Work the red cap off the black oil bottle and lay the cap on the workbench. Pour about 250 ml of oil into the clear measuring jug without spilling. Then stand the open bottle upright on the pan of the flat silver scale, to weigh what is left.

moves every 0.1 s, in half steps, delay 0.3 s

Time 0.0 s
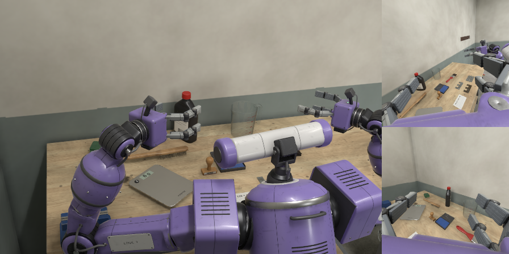C531 R605675592420507560560519578128e686748541 L497653532562507578579492439128e432729480

hold
R496504505498500499500 L502498501501500503500
R488510515496500499500 L503496503504502506500
R477520528491502495500 L507492505507504509500
R465530542486504491500 L512488509510506514500
R452538554485506490500 L517484513513508522500
R441544565483506489500 L518482513516510525500
R432546568482506487500 L518480513518510526500
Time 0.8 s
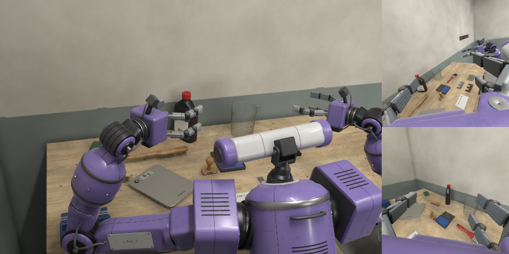C531 R600680598421514560562522575128e687744543 L499652533563508577577501436128e431726481

R427544564482508487500 L518482513520510527500
R424540561486510486500e487410553 L518482515520510527500
R422538558489512485500e472418562 L518482515519510524500
R421538558490512488500e451442573 L518482515519510524500
R419536557493512489500e426476583 L517484517520510527500
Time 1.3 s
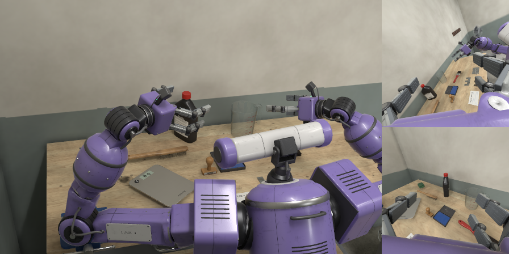C531 R579693617430535562571525566128e687723554 L505646537568512572565534432128e430716484

R415534556498512489500 L516484519520510527500
R414532553500510489500 L516484519519510524500
R412534552504510491500 L516486519519510524500
R414536553507510492500 L516484519521510525500
R416540554511506493500 L516486521521512525500
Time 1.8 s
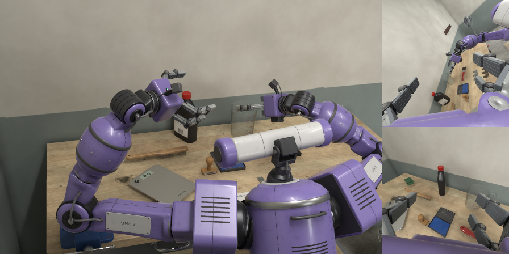C531 R558702632441545567579520557128e667717576 L510642542571517568548559435128e430706485

R419544555513504494500 L516488521518512526500
R424550555514500497500 L517490523518510526500
R430556555516494497500 L517490523521510525500
R439566554516490497500 L519490524519512524500
R448572553515486499500e478538496 L517492528519512524500
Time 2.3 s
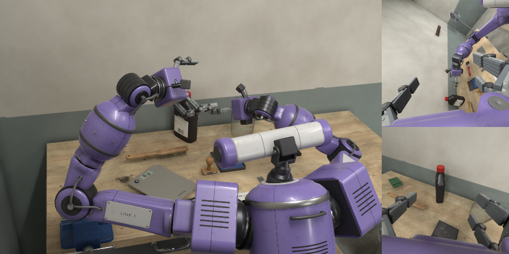C531 R536714647447542574583509555128e643725587 L514638548573524564524579444128e430694484

R462570545513482500500 L514494525517510523500
R476564536508482501500 L512494519514508518500
R487548523504486500500 L508494514510506512500
R493532512503490499500 L505498510505504508500
R496516505
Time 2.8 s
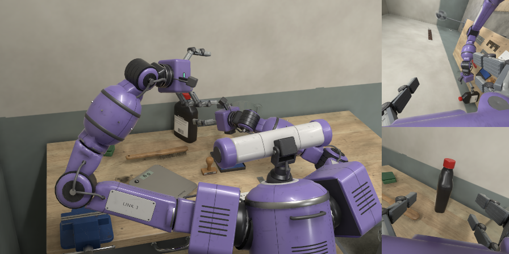C531 R523732661438535570575501566128e637734586 L519636554574530561499590457128e433682480

R499506502500498500500 L502500501502500501500
hold
hold
R499500502
R493504508
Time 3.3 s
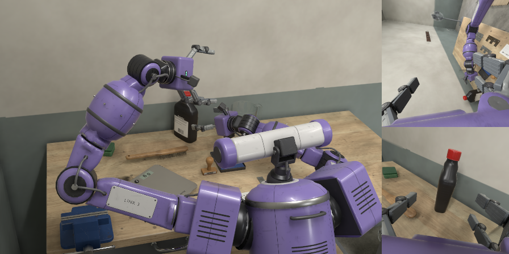C531 R522736662435534567572500570128e637735586 L519636556574531560494591460128e433679480

R484508515500500500460
R470516527
R462520539
R452524548
R450526552
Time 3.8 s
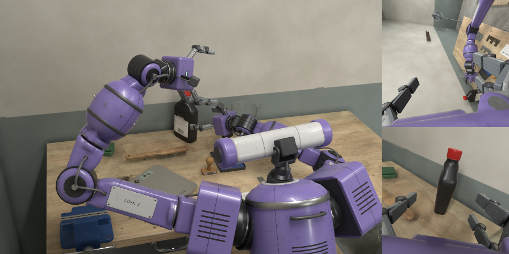C531 R518739667434534567572500570128e633735587 L519636556573531560494591460128e433679480

R455524545500500500500e441488510
R462518537
R475512527
R485510518
R492504510
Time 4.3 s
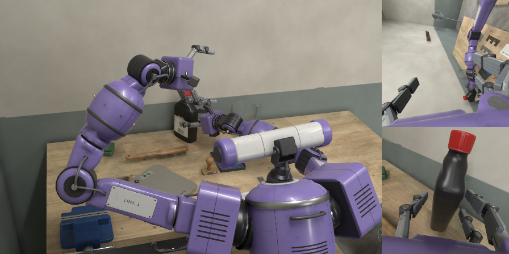C531 R506745679434534567571500570088e616733589 L519636556573531560495591460128e433679480

R497502503
hold
R500500500
hold
R500500500500500500461
hold
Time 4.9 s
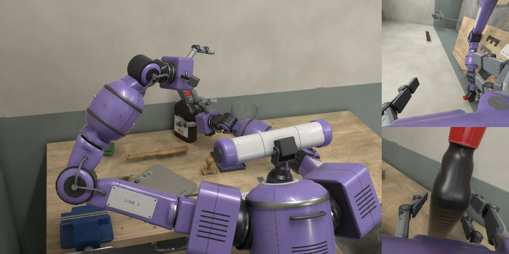C531 R504746681434534567571500570088e612733590 L519636556574531560495591460128e433679480

hold
hold
hold
hold
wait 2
R500500500500500500493
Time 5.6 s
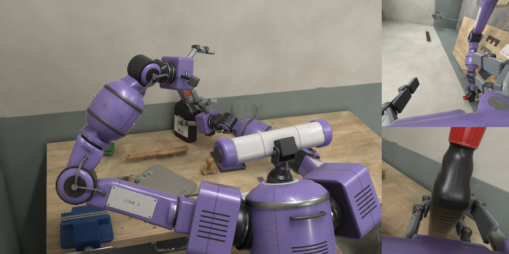C531 R504746681434534567571500570055e612733590 L519636556574531560495591460128e433679480

R500500500500500500504
hold
hold
hold
hold
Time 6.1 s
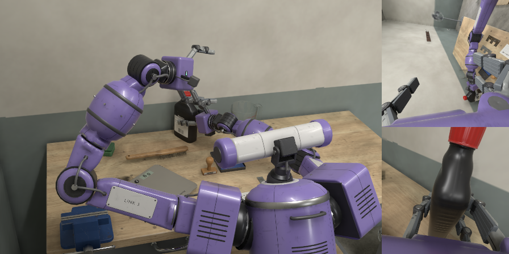C531 R504746681434534567571500570055e612733590 L519636556574531560495591460128e433679480

hold
hold
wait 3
R500492500 L503500508502502505460
R500482500 L507500515507506511460e503490525
R503458497 L518500526513512522460e505496566
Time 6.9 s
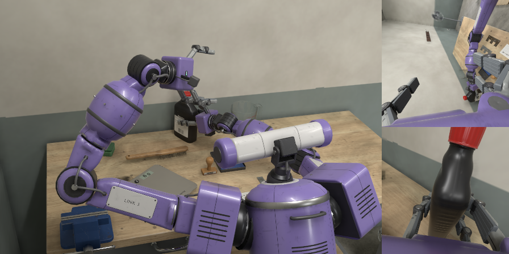C531 R504746681434534567571500570055e612733590 L519636556573531560494591460128e433679480

R507432492 L527504536518518530500
R515416482504496501500 L536506546522522538460
R526418471504494500500 L542512554524524543460
R538430457507490498500 L547516556524526545471
R548446441508486497500e583476495 L547522556521528546500
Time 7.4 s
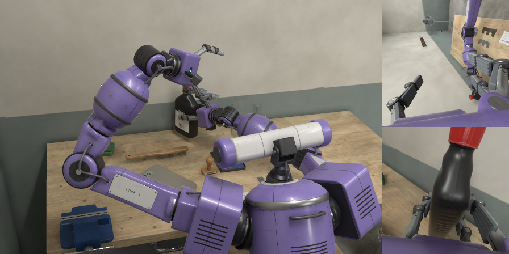C531 R507733678434535566570499571055e616728591 L526637566573543554463590478087e437678501

R559466428510480497500e599480488 L548528554521530546500
R566478420512476496500e608482479 L549534553519530546500
R570488417511476493500e609480471 L547540550517530547500
R568486417511476493500e603472466 L548542548514530548500
R568486417513474494500e603460460 L545546545512530547500
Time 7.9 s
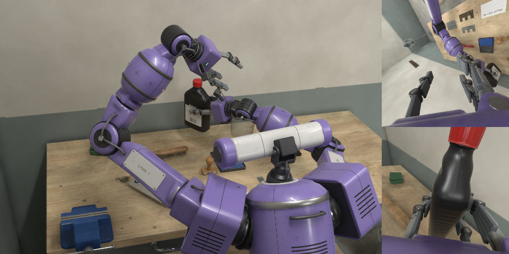C531 R520723662426533559559491580055e639722589 L537644581564562545428569508066e451672529

R569486415513474494500 L541548543509530548500
R569486415511476493500 L536550541509530550500
R569486415511476493500 L531550537507530550500e563476537
R568486417511476493500 L525550535505530549500e555462519
R566486420510476495500 L520548533503528548500e551452506
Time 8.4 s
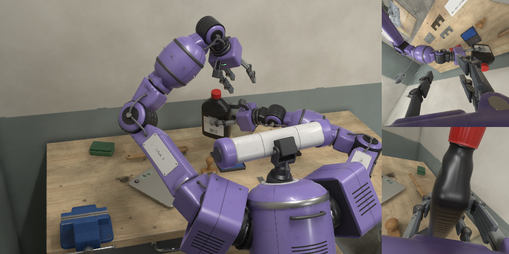C531 R539721639416533544539479590055e666711577 L550657594542583536412528539066e470665545

R558488430510480495500 L511540528503522542500e544462504
R546490445508484497500 L507532522503518533500e538478508
R529492464505488498500 L501520513500512522500
R515492482504494500500 L500512506501506513500
R507494494 L499506502
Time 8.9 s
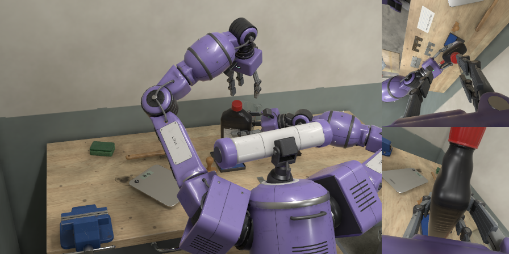C531 R555718619411535529519469593055e684700560 L555669603513594531421491560066e484656548

hold
hold
hold
hold
R501496498
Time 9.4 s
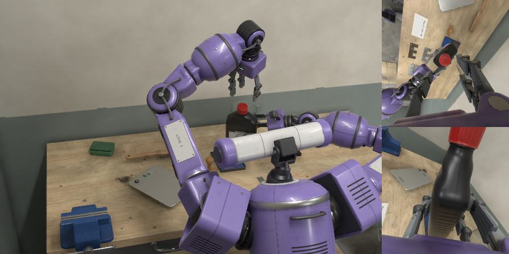C531 R557718616410535527516468593055e686699558 L555671604508595532423486562066e486656549

hold
hold
R501496498
hold
hold
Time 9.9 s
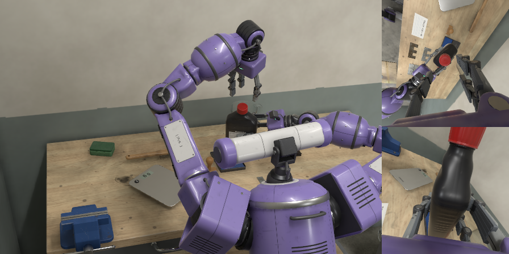C531 R557718616410535527516468593055e686699558 L555671604508594532423486562066e486656549

L501508503500500500496
L502520507
L500532511
L501540513
L501544513
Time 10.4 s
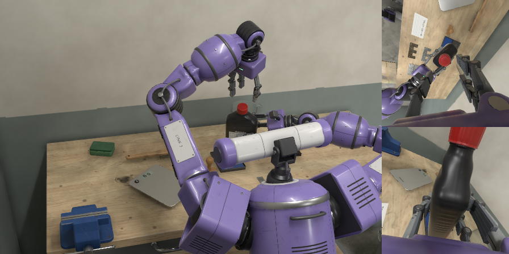C531 R557718616410535527516468593055e686698558 L555674605508594532423486562062e486657550

L501542513
L503532510
L502522505
L501510503
hold
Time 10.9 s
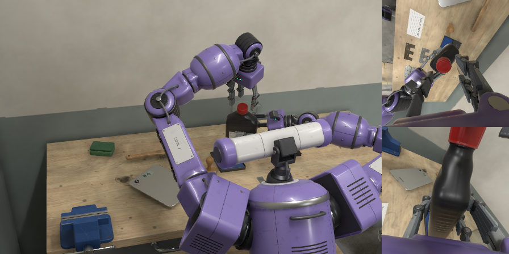C531 R557718616410535527516468593055e686698558 L555684608508595532423486562062e484663552

L501500498
L501500498500500500467
hold
hold
hold
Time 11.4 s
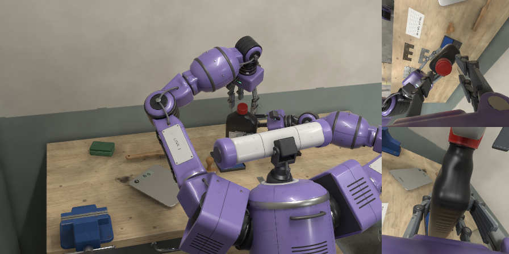C531 R557718616410535527516468593055e686698558 L555685609508595532423486562062e484664552

hold
hold
hold
hold
hold
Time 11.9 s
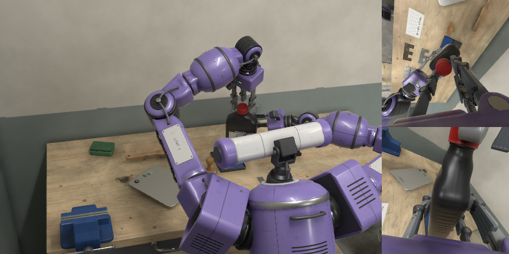C531 R557718616410535527516468593055e686699558 L555685609508595532423486562037e484664552

hold
L498498499501494498500
L498498499500486496500
L497498501497474490500
L497498503497458486500
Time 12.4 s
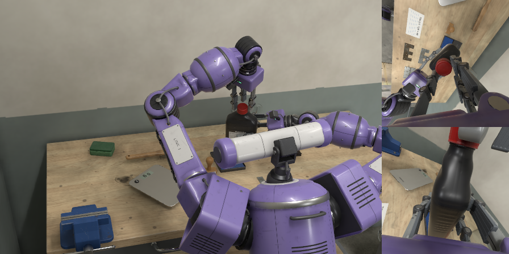C531 R557718616410535527515468593055e686699558 L555685609508594532423486562037e484664552

L495496502497440480500
L494496500495426474500
L492496499494418472500
L491496496494414472500e491490490
L491496495492414471500e490486488
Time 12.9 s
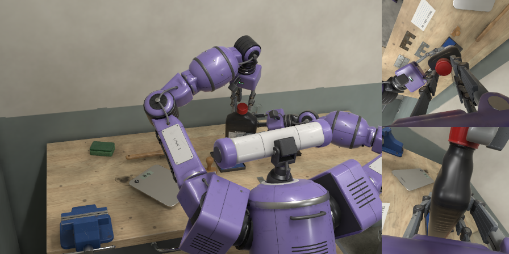C531 R557718616410535527515468593055e686699558 L553685609508594532401503517037e483663552

L491496495492414471500
L492498493492414471500
L493498491492414469500
L493498491492416469500
L495498490492416469500
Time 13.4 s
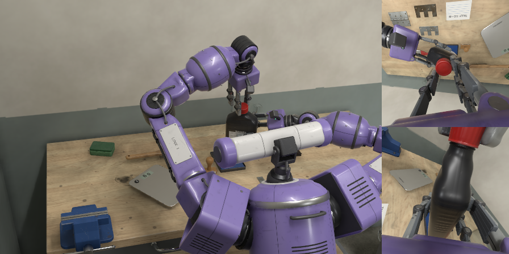C531 R557718616410534527516468593055e686698557 L551685608507594532426527438037e480661549

L498498489492414469500
L500498489492414469500e494486487
L502498488494416470500
L502498488494416470500
L504498489494414470500
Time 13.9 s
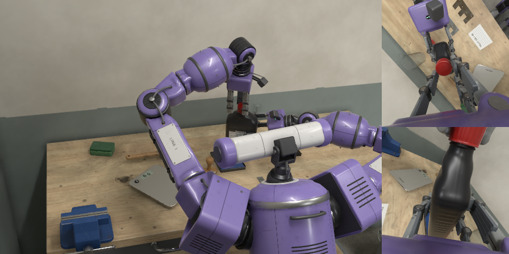C531 R557718616410534527516468593055e686699557 L550686606507595532495532405037e478659547

L505498491494414470500
L507496492494414470500
L507496492494414470500e498484489
L508496495494414470500e500480487
L508494495494414470500
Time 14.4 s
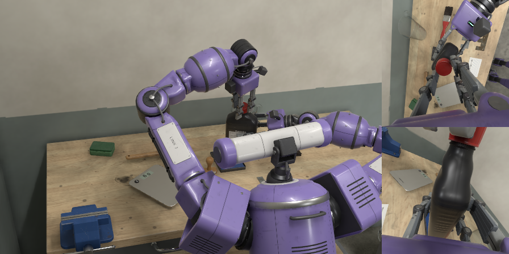C531 R557718616410534527516469594055e686699558 L551687604507595531579514440037e478657545

L510496497496414471500
L509494499496414471500
L508494501494414470500
L507492503496414471500
R501498498504500501500 L507492503495414473500e510480491
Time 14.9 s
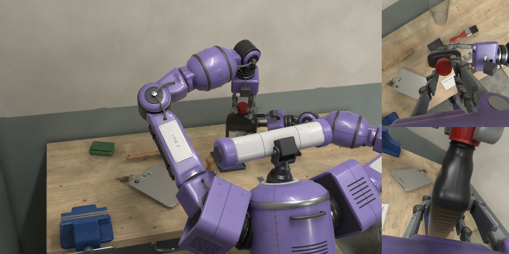C531 R557718616410535527516469594055e686698558 L554686603508595531599489510037e479652543

L507492505495416473500e510480491
L505490504495420474500e509482493
L503488503496428477500
R501496498 L501492503496444481500
L501496503496460488500
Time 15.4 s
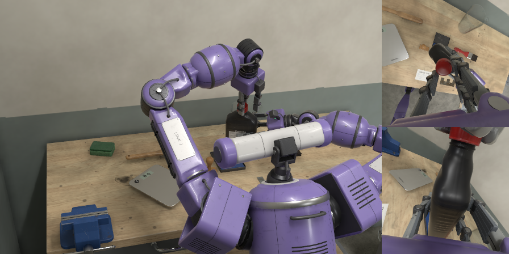C531 R557718616411536528516468593055e686698558 L556685604508595531556470577037e482648541

L499498502498478493500
hold
hold
hold
L500492496
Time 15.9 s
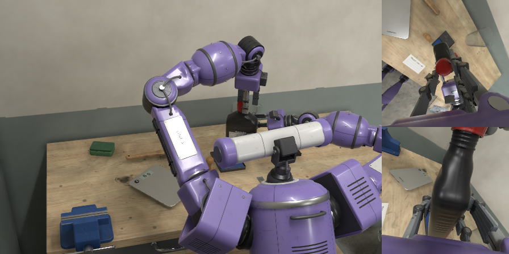C531 R558718616411535528516468593055e686698557 L556684605508594532524467591037e482647541

L497484492
L490476481499504502500
L480474467499508504500
L468480449496514505500
L454490436494520504500
